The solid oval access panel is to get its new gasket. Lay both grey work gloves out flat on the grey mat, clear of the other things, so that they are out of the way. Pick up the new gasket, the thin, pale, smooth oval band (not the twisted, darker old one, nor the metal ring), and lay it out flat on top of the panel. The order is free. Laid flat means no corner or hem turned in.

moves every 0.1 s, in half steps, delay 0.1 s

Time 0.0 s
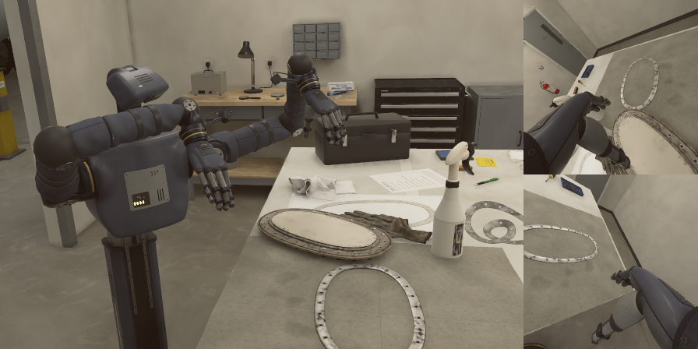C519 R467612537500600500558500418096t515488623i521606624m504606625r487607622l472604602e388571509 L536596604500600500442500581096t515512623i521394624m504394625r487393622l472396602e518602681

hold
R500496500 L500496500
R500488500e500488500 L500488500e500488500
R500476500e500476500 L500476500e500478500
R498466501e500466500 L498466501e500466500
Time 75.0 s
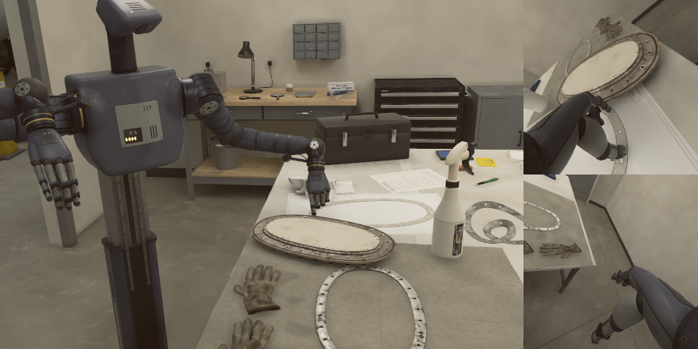C519 R394592497500600500558500418096t515488623i521606624m504606625r487607622l472604602e300561513 L535676660500600500501500600047t515496625i515411626m506456574r490460566l479461560e463617701

L500502500
L500506500
hold
hold
hold
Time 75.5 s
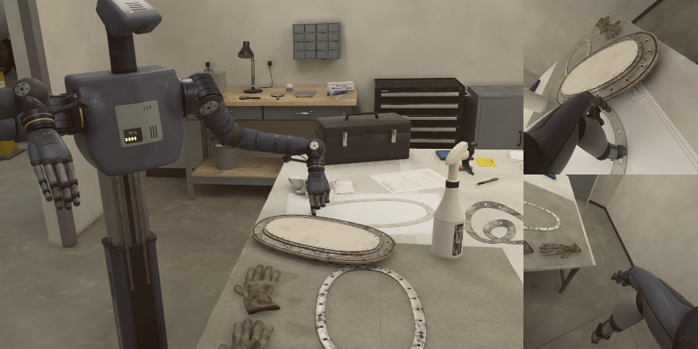C519 R393592497500600500558500418096t515488623i521606624m504606625r487607622l472604602e300561513 L535677660500600500501500600047t515496625i515411626m506456574r490460566l479461560e463617701

L500502500t500495500i500505500m500500499r500500499l500500499
L500504500t500491500i500509500m500500497r500500497l500500497
L500504500l501500497
Lm500500497r500500497
Lt500494500i500504500m500500497r500500497l501499497
Lt500496500m500500497r500500497l500500498
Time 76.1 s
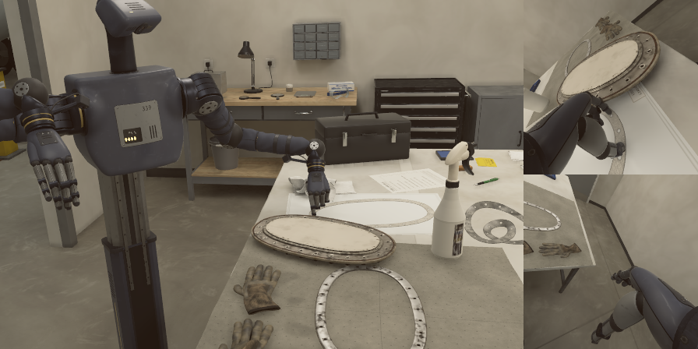C519 R393592497500600500558500418096t515488623i521606624m504606625r487607622l472604602e300561513 L535677660500600500501500600039t515491625i515418626m506456570r490460563l479461557e463617701

Li500502500
Lt500498500i500501500m500501500r500500501l500500501
L500504500t500497500i500504500m500501506r500500505l500500505
Lt500496500i500505500
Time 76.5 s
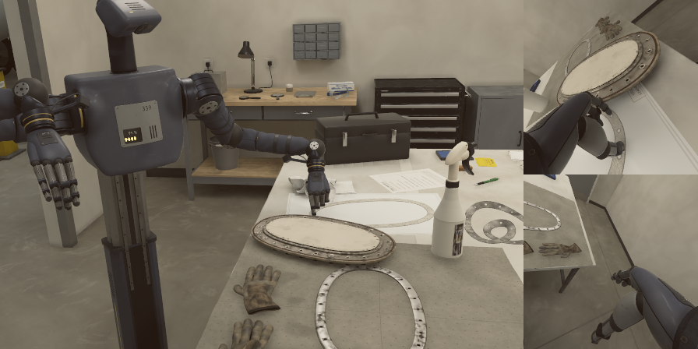C519 R393592497500600500558500418096t515488623i521606624m504606625r487607622l472604602e300561513 L535677660500600500501500600037t515490625i515418626m506457570r490460563l479461556e463617701

hold
Lt500496500i500505500
Lt500496500i500505500
Li500505500
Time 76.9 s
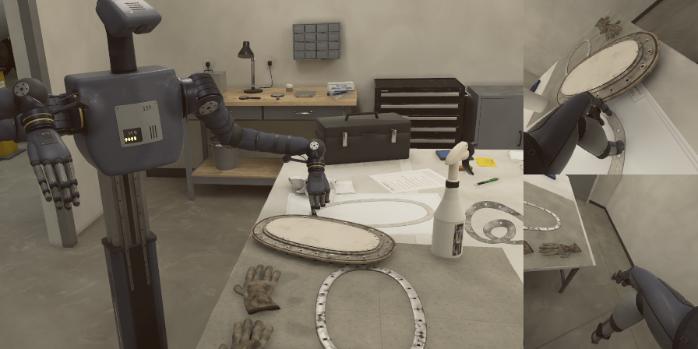C519 R393592497500600500558500418096t515488623i521606624m504606625r487607622l472604602e300561513 L535676660500600500501500600033t515487625i515422626m506457574r490460566l479461560e463617701

Lt500496500i500506500
Lt500496500i500506500
Lt500495500i500507500
Lt501495500i501507500
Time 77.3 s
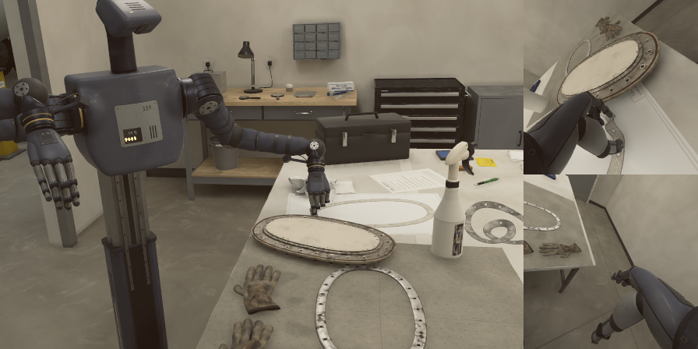C519 R393592497500600500558500418096t515488623i521606624m504606625r487607622l472604602e300561513 L535676660500600499501501600028t514485625i514426626m506457574r490460566l479461560e463617701

Lt501495500i501508500
Lt501495500i501509500
Lt500495500i500509499
Lt500495500i500509499
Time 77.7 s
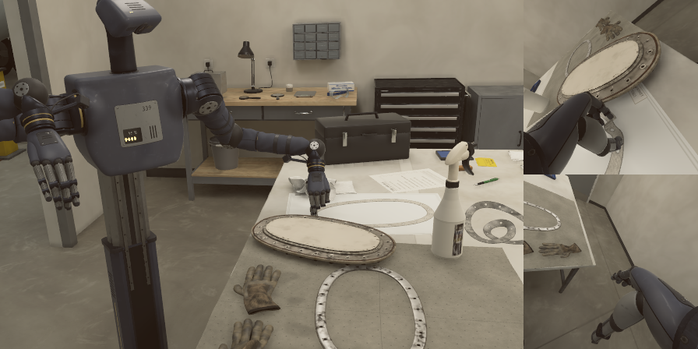C519 R393592496500600500558500418096t515488623i521606624m504606625r487607622l472604602e300561513 L535676659500600499501501600020t515479625i515432626m507457574r490460566l479461560e463617701

Lt500495500i501509499
Lt500494500
Lt500493500i501506500
Lt500493500i500506500
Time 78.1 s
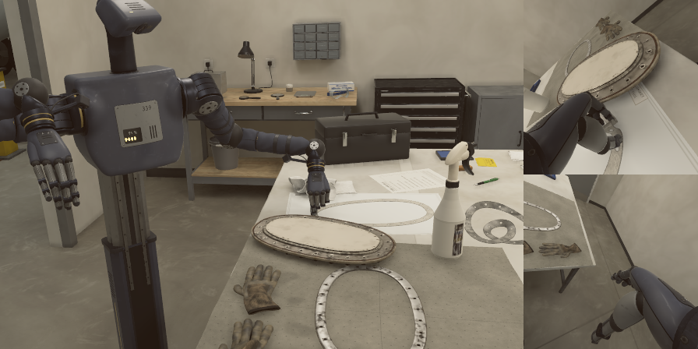C519 R393592497500600500558500418096t515488623i521606624m504606625r487607622l472604602e300561513 L535676660500600500501500600012t515476625i516440626m507457574r490460566l479461560e463617701

Lt500492499i500506500
Lt500492499i501507499
Lt500492499i501508499
Li501507499
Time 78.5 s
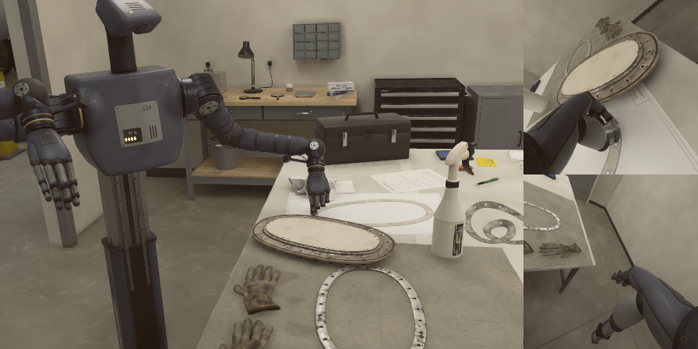C519 R393592496500600500558500418096t515488623i521606624m504606625r487607622l472604602e300561513 L535676660500600499501501600001t515468624i516446626m507457574r490460566l479461560e463617701

Lt500495500i501506499
Lt500496500i501505498
Lt500495500
Lt500494500
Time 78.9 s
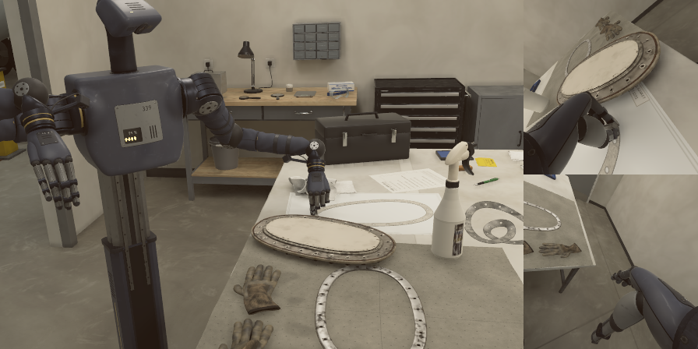C519 R393592497500600500558500418096t515488623i521606624m504606625r487607622l472604602e300561513 L535676660500600500501500600000t514464625i517449625m507457574r490460566l479461560e463617701

Lt501491498i501507498l500500499
Lt503475489i504523489m500500498r500499498l500500498
Lt506461479i508537477m500500497r500500497
Lt507457475i509541472m500500497l501500497
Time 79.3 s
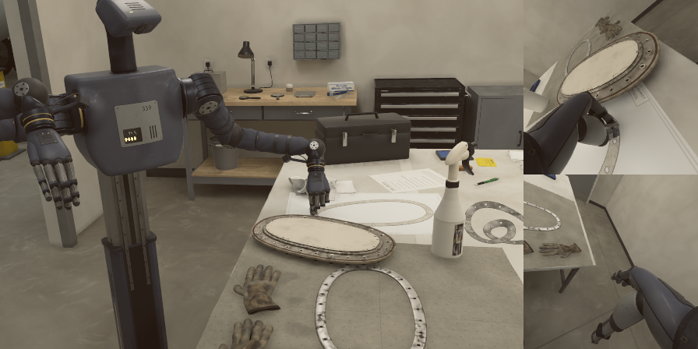C519 R393592497500600500558500418096t515488623i521606624m504606625r487607622l472604602e300561513 L535676660500600500501500600000t515464625i517450625m507457572r490460564l479461558e463617701

Lm500500497r500500497
Lm500500497r500500497l501499498
Lm500500497r500500497l500500498
Lm500500497r500500497l500500498
Lm500500497l500500498
Lm500500497r500499497l500499498
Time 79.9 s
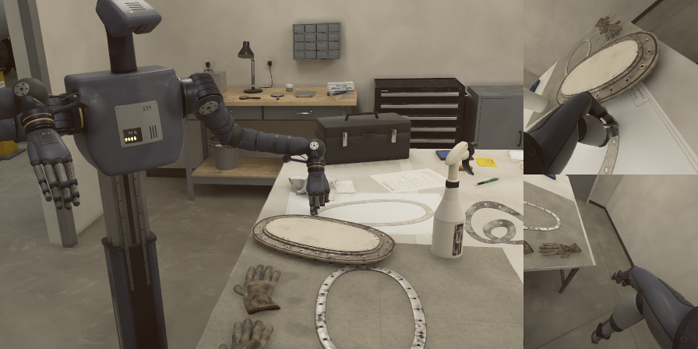C519 R393592497500600500558500418096t515488623i521606624m504606625r487607622l472604602e300561513 L535677660500600500501500600000t513462624i517450625m507457567r491460559l479460554e463617701

Lm500500497l500499498
Ll500499498
Lm500499498r499499499
Ll500499499
Lm500499499r499499499l500499499
L500500500m500499499r500499499
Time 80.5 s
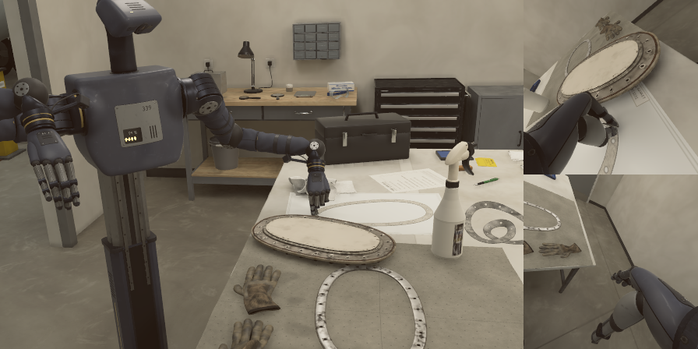C519 R393592497500600500558500418096t515488623i521606624m504606625r487607622l472604602e300561513 L535677660500600499501501600000t511461624i517450625m507456563r490459557l478458551e463617701

L501486502r500498499
L504472500
L508462499t510460477
L508456499
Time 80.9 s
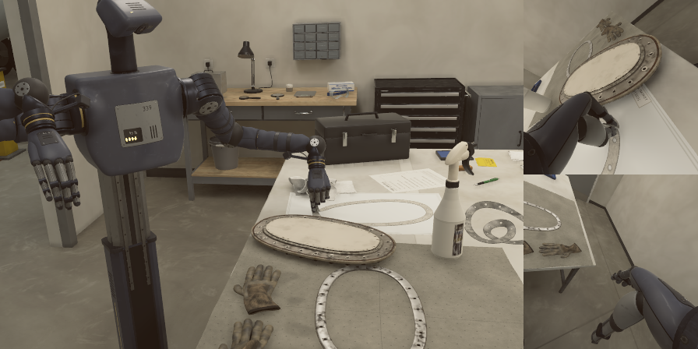C519 R394592497500600500558500418096t515488623i521606624m504606625r487607622l472604602e300561513 L536671660500600500501500600000t511460624i517450625m507455562r490457556l478458551e464615702

L511456500
L513456501
L515456501
L515458501
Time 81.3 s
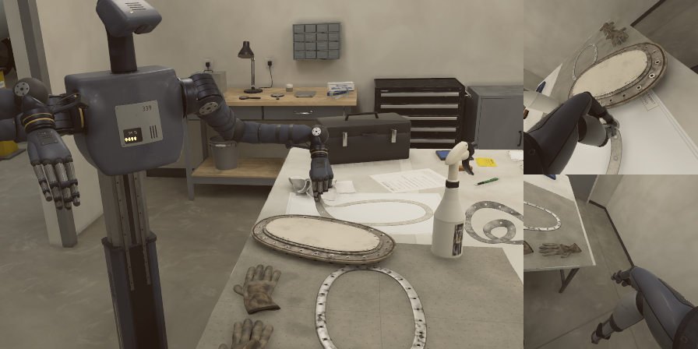C519 R393592497500600500558500418096t515488623i521606624m504606625r487607622l472604602e300561513 L538662660500600500501500600000t511460624i517450625m507455562r490457556l478458551e467612704

L515460501
L513464500
L506478500
hold
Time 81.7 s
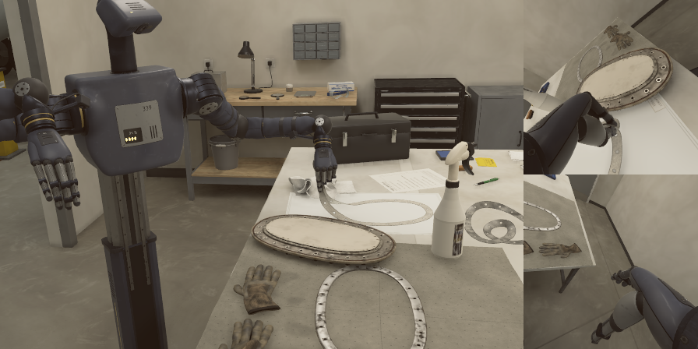C519 R394592497500600500558500418096t515488623i521606624m504606625r487607622l472604602e300561513 L541654660500600500501500600000t511460624i517450625m507455562r490457556l478458551e469610704

hold
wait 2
L502496499
L513480500
L524464502e525478504
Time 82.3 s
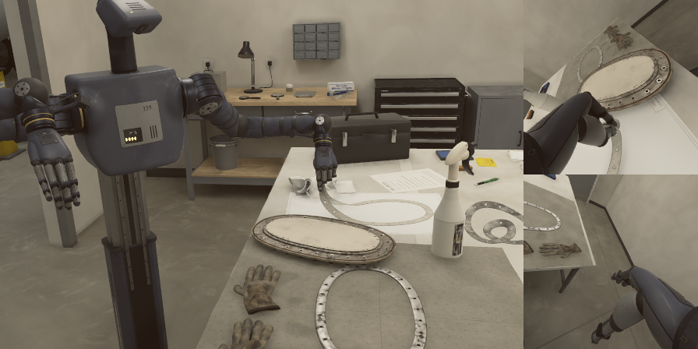C519 R393592497500600500558500418096t515488623i521606624m504606625r487607622l472604602e300561513 L541654660500600500501500600000t511460624i517450625m507455562r490457556l478458551e471609705

L530454502
L533448503
L535446502
L535446502
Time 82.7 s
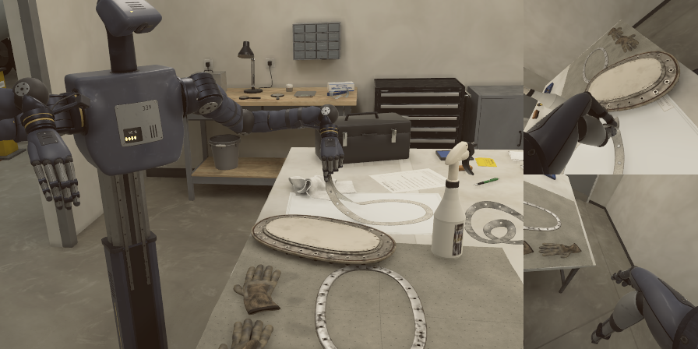C519 R394592497500600500558500418096t515488623i521606624m504606625r487607622l472604602e300561513 L548643661500600500501500600000t511460624i517450625m507455562r490457556l478458551e478604705

L534446500
L534446500
L534446500
L533446503
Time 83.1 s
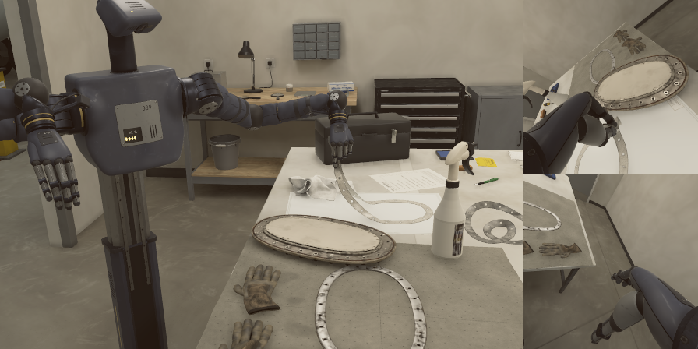C519 R393592497500600500558500418096t515488623i521606624m504606625r487607622l472604602e300561513 L556631661500600499501501600000t511460624i517450625m507455562r490457556l478458551e487599703

L533446503
L535448502
L534446500
L532446501e536462489
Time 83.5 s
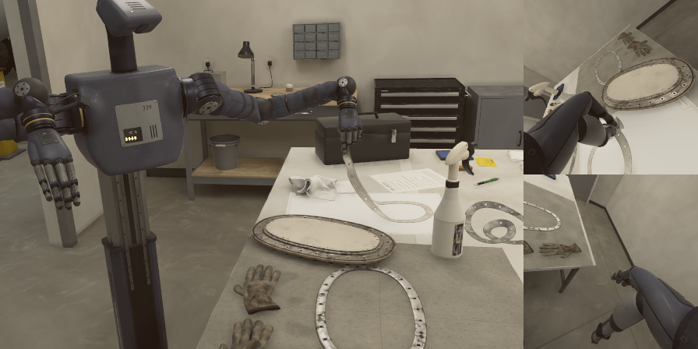C519 R394592497500600500558500418096t515488623i521606624m504606625r487607622l472604602e300561513 L563620662500600499501501600000t511460624i517450625m507455562r490457556l478458551e495593700

L530450502
L526458501
L517474500
hold
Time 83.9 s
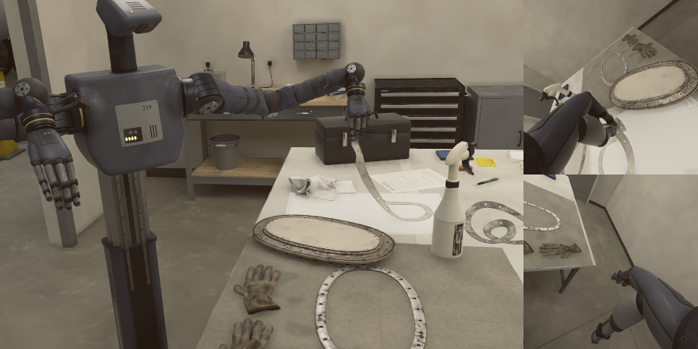C519 R394592497500600500558500418096t515488623i521606624m504606625r487607622l472604602e300561513 L570610662500600499501501600000t511460624i517450625m507455562r490457556l478458551e501587698

hold
hold
hold
hold
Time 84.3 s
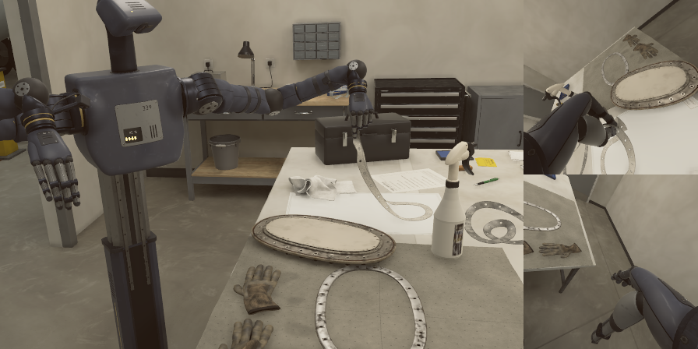C519 R394592497500600500558500418096t515488623i521606624m504606625r487607622l472604602e300561513 L570609662500600500501500600000t511460624i517450625m507455562r490457556l478458551e501587698

hold
hold
hold
hold
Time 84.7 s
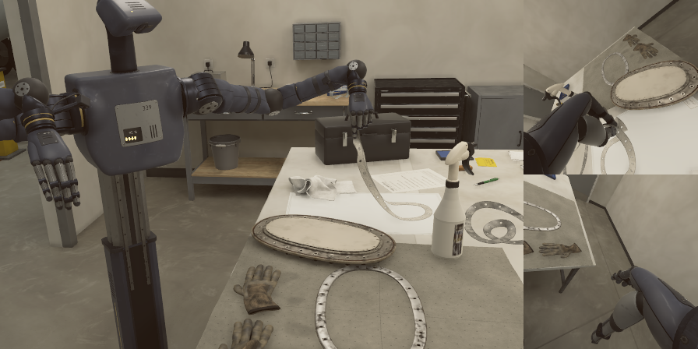C519 R394592497500600500558500418096t515488623i521606624m504606625r487607622l472604602e300561513 L570609662500600500501500600000t511460624i517450625m507455562r490457556l478458551e501587698

hold
hold
hold
hold
L506482498
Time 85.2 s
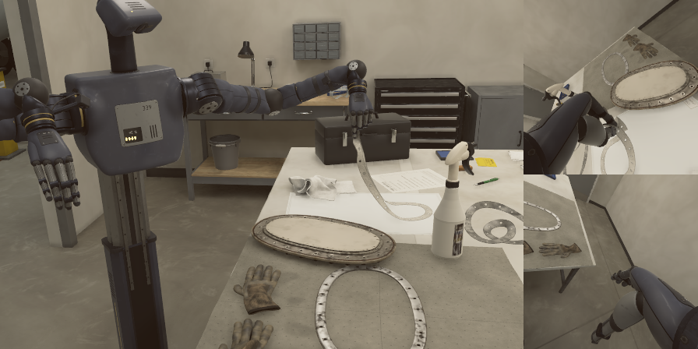C519 R394592497500600500558500418096t515488623i521606624m504606625r487607622l472604602e300561513 L570609662500600500501500600000t511460624i517450625m507455562r490457556l478458551e501587698

L511462496501500497500
L512452493500502496500
L512450493500504496500
L514444491500504496500
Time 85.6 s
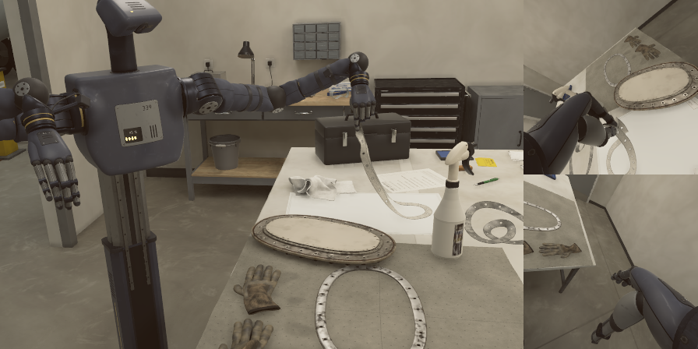C519 R394592497500600500558500418096t515488623i521606624m504606625r487607622l472604602e300561513 L573600661503600500502500600000t511460624i517450625m507455562r490457556l478458551e505583696

L513440489500502494500i509540472
L512438487500504494500
L511436483500506494500
L509432479500506494500
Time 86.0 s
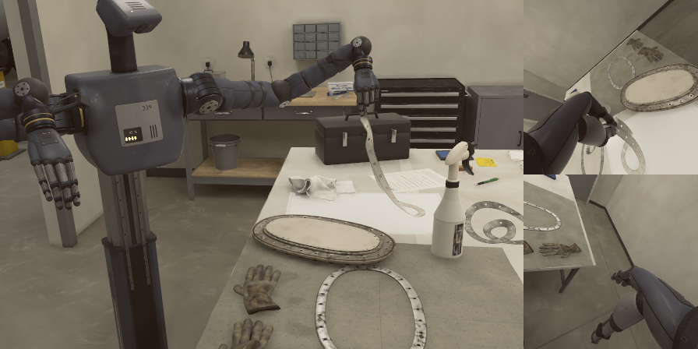C519 R394592497500600500558500418096t515488623i521606624m504606625r487607622l472604602e300561513 L575587658507600499505500600000t511460624i517450625m507455562r490457556l478458551e510577691

L508430476500506494500
L506432470501508491500
L504432464501508491500
L499434458499510492500
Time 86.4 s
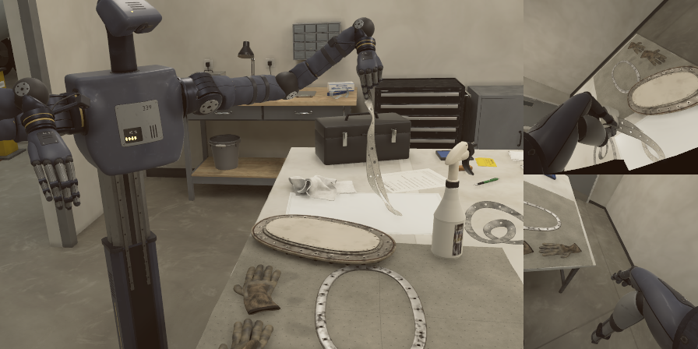C519 R394592497500600500558500418096t515488623i521606624m504606625r487607622l472604602e300561513 L577572652513599499511500599000t511460624i517450625m507455562r490457556l478458551e516569686

L497438452499512492500
L494444444500514494500
L493448441499514496500
L489454436499516496500
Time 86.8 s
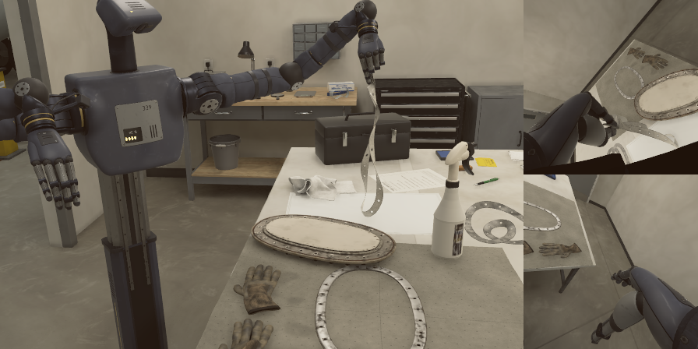C519 R394592497500600500558500418096t515488623i521606624m504606625r487607622l472604602e300561513 L577559640517598497520500598000t510460624i517450625m507455562r490457556l478458551e519560680

L488460434498516494500
L488466432499518496500
L487472430499518498500
L487478430499520498500
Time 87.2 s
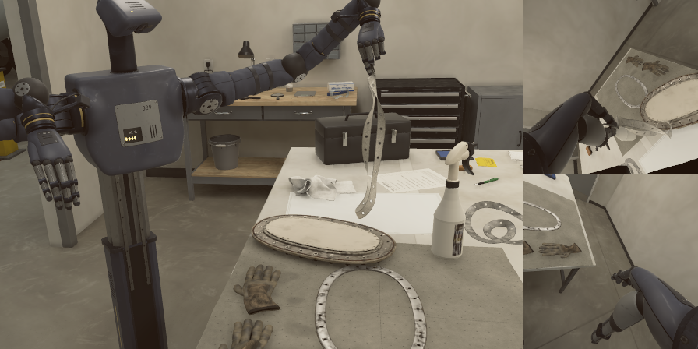C519 R393592497500600500558500418096t515488623i521606624m504606625r487607622l472604602e300561513 L574551625519598494533500594000t510460623i517450625m507455562r490457556l478458551e522553673

L487484430497520499500
L487488430498520501500
L487492435500520500500
L485494437500520500500
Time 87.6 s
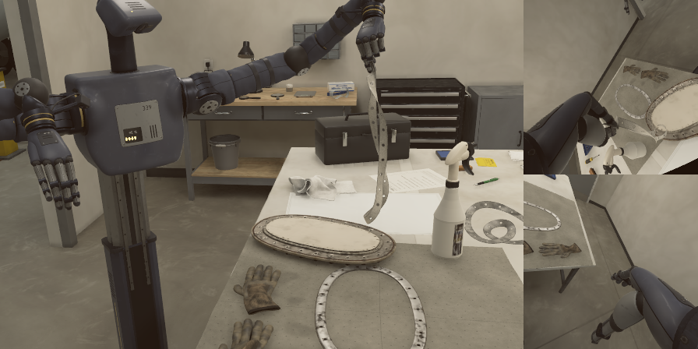C519 R394592497500600500558500418096t515488623i521606624m504606625r487607622l472604602e300561513 L571548610518598491547500588000t510460623i517450625m507455562r490457556l478458551e524547666

L486498439500520500500e503476467
L486500444500518500500e503476469
L487500447498518501500
L489502453498516501500
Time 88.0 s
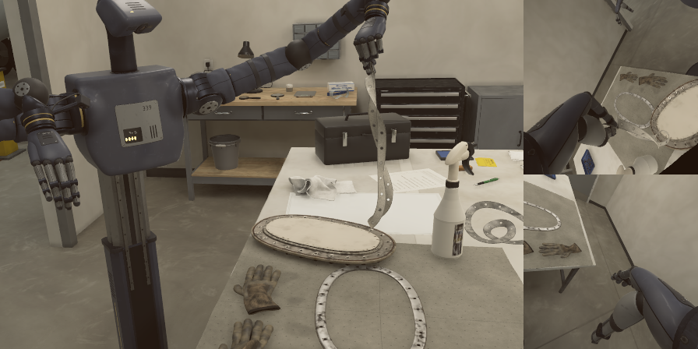C519 R393592497500600500558500418096t515488623i521606624m504606625r487607622l472604602e300561513 L568548597516598488559500580000t510460623i517450625m507455562r490457556l478458551e525542658

L489504459500514500500e501482474
L494502477500508500500e499484485
hold
hold
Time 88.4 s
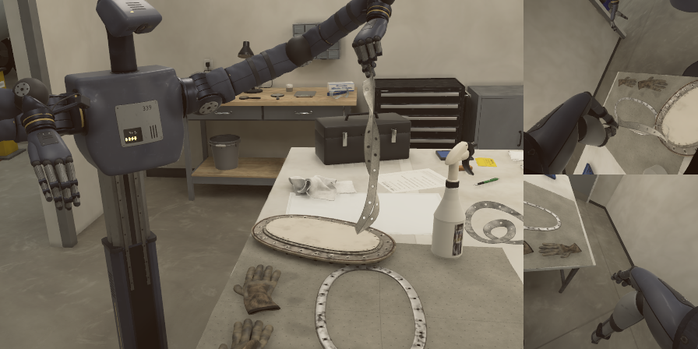C519 R394592496500600500558500418096t515488623i521606624m504606625r487607622l472604602e300561513 L567549591515598487565500576000t510460623i517450625m507455562r490457556l478458551e525540655

hold
L500500500
hold
hold
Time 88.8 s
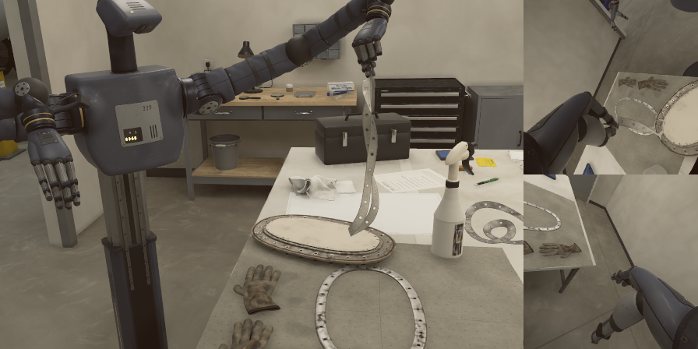C519 R394592497500600500558500418096t515488623i521606624m504606625r487607622l472604602e300561513 L567549592515598487564500576000t510460623i517450625m507455562r490457556l478458551e525540655

hold
hold
hold
hold
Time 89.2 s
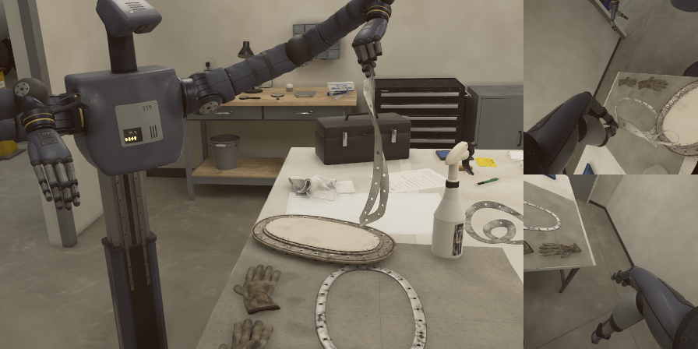C519 R393592497500600500558500418096t515488623i521606624m504606625r487607622l472604602e300561513 L567549591515598487564500576000t510460623i517450625m507455562r490457556l478458551e525540655

hold
hold
hold
hold
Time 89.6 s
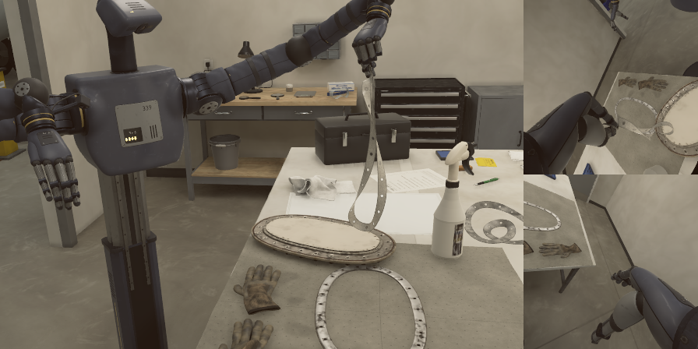C519 R394592497500600500558500418096t515488623i521606624m504606625r487607622l472604602e300561513 L567549591515598487564500576000t510460623i517451625m507455562r490457556l478458551e525540655

hold
hold
hold
hold
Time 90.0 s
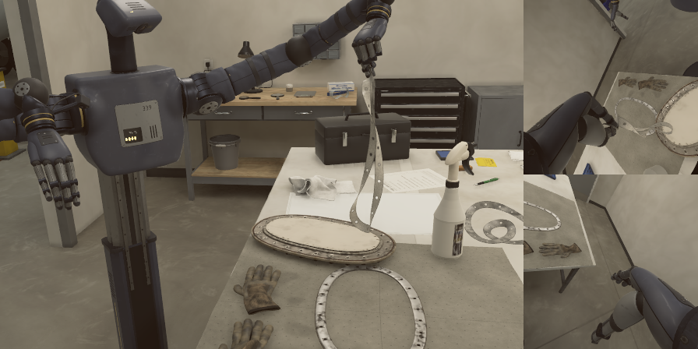C519 R394592497500600500558500418096t515488623i521606624m504606625r487607622l472604602e300561513 L567549591515598487564500576000t510460623i517451625m507455562r490457556l478458551e525540655

hold
hold
hold
hold
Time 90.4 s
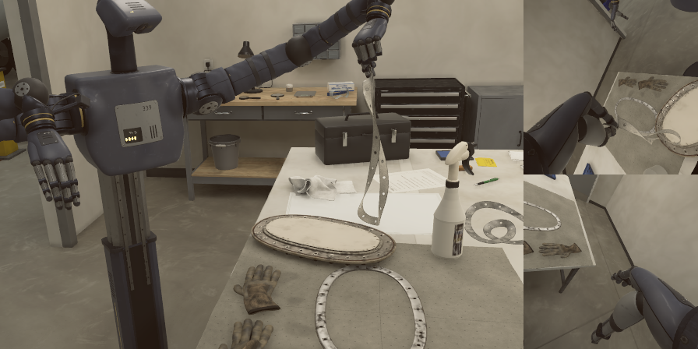C519 R394592497500600500558500418096t515488623i521606624m504606625r487607622l472604602e300561513 L567549591515598487564500576000t510460623i517451625m507455562r490457556l478458551e525540655

hold
hold
hold
hold
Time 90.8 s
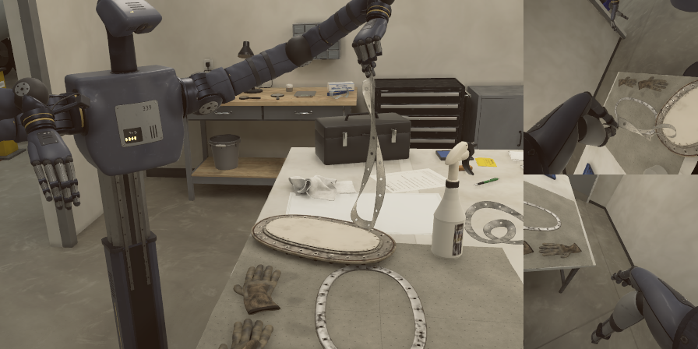C519 R394592497500600500558500418096t515488623i521606624m504606625r487607622l472604602e300561513 L567549591515598487564500576000t510460623i517451625m507455562r490457556l478458551e525540655

hold
hold
hold
hold
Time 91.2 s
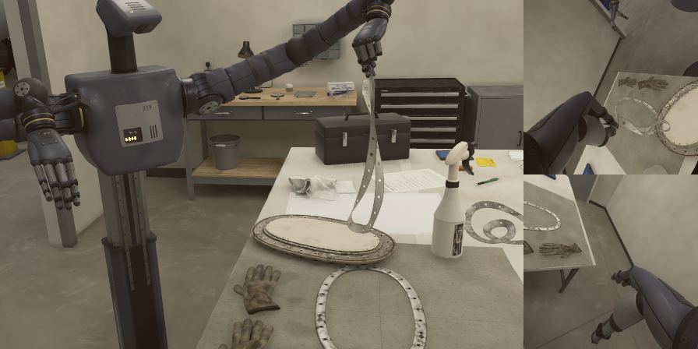C519 R394592497500600500558500418096t515488623i521606624m504606625r487607622l472604602e300561513 L567549591515598487564500576000t510460623i517451625m507455562r490457556l478458551e525540655

hold
hold
hold
hold
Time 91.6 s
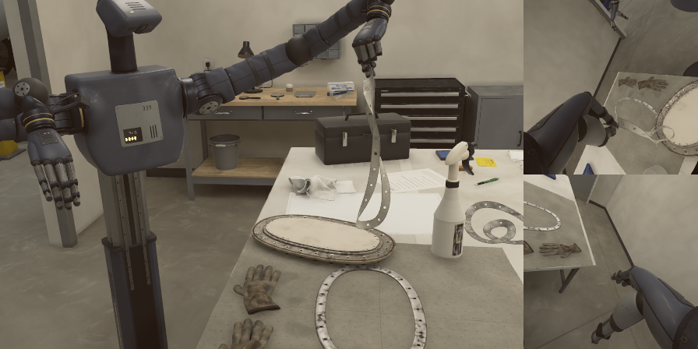C519 R394592497500600500558500418096t515488623i521606624m504606625r487607622l472604602e300561513 L567549591515598487564500576000t510460623i517451625m507455562r490457556l478458551e525540655

hold
hold
hold
hold
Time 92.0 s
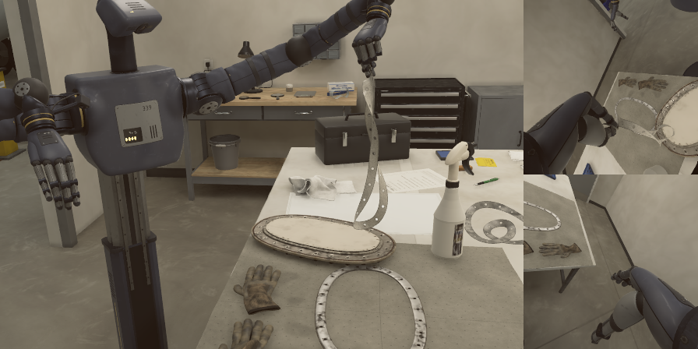C519 R394592497500600500558500418096t515488623i521606624m504606625r487607622l472604602e300561513 L567549591515598487564500576000t510460623i517451625m507455562r490457556l478458551e525540655

hold
hold
hold
hold
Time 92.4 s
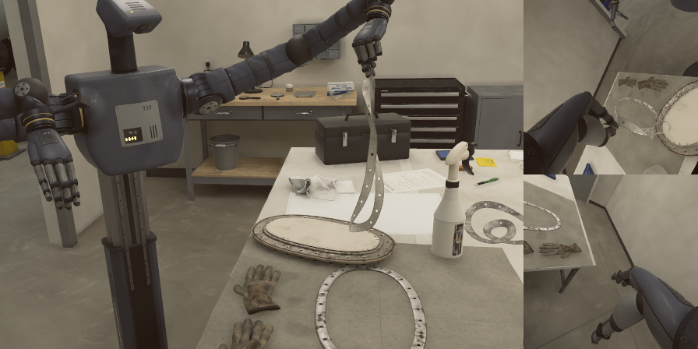C519 R394592497500600500558500418096t515488623i521606624m504606625r487607622l472604602e300561513 L567549591515598487564500576000t510460623i517451625m507455562r490457556l478458551e525540655

hold
hold
hold
hold
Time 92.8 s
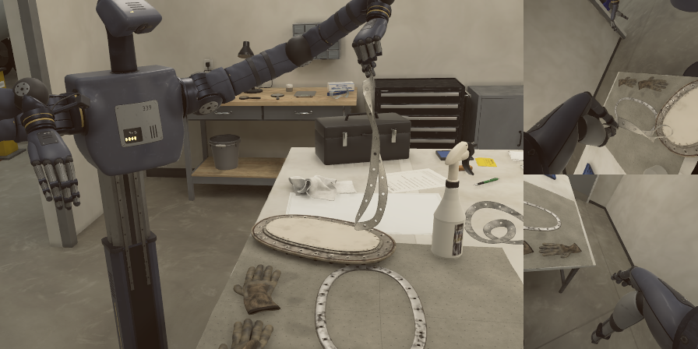C519 R394592497500600500558500418096t515488623i521606624m504606625r487607622l472604602e300561513 L567549591515598487564500576000t510460623i517451625m507455562r490457556l478458551e525540655

hold
hold
hold
hold
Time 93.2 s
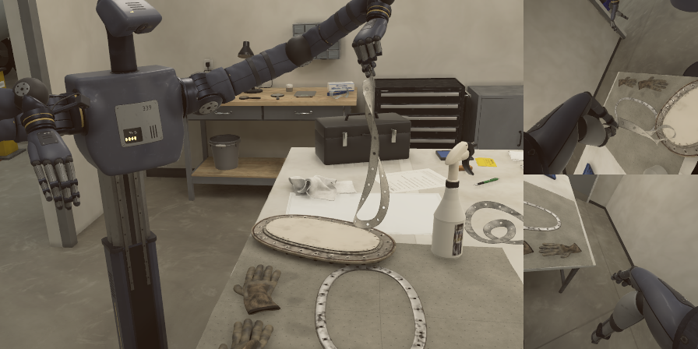C519 R394592497500600500558500418096t515488623i521606624m504606625r487607622l472604602e300561513 L567549591515598487564500576000t510460623i517451625m507455562r490457556l478458551e525540655

hold
hold
hold
hold
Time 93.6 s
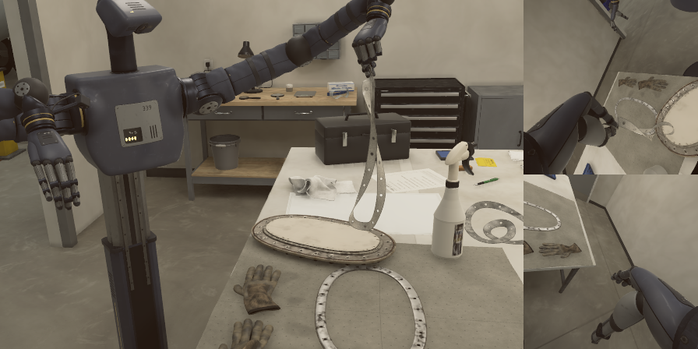C519 R394592497500600500558500418096t515488623i521606624m504606625r487607622l472604602e300561513 L567549591515598487564500576000t510460623i517451625m507455562r490457556l478458551e525540655

hold
hold
hold
hold
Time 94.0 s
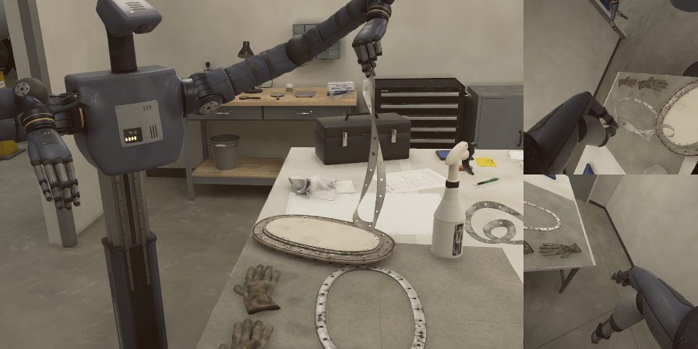C519 R394592497500600500558500418096t515488623i521606624m504606625r487607622l472604602e300561513 L567549591515598487564500576000t510460623i517451625m507455562r490457556l478458551e525540655

hold
hold
hold
hold
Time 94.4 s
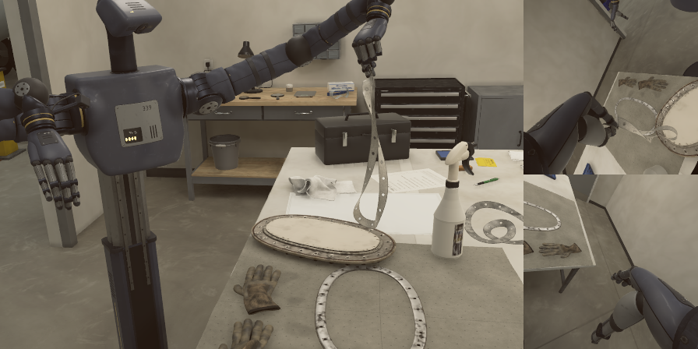C519 R394592497500600500558500418096t515488623i521606624m504606625r487607622l472604602e300561513 L567549591515598487564500576000t510460623i517451625m507455562r490457556l478458551e525540655

hold
hold
hold
hold
